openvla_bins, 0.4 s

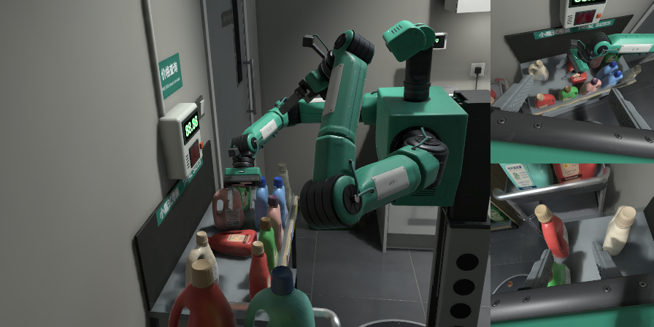R -12 132 1376, -4 91 -40, -99 2 16, 57. L 133 -156 1158, -54 48 69, 61 -34 72, 110. Base. Camera 1716, -7 -92 -38

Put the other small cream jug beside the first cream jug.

64 140 117 141 146 134 158 128 128 128 128 128 128 255 128 128 128
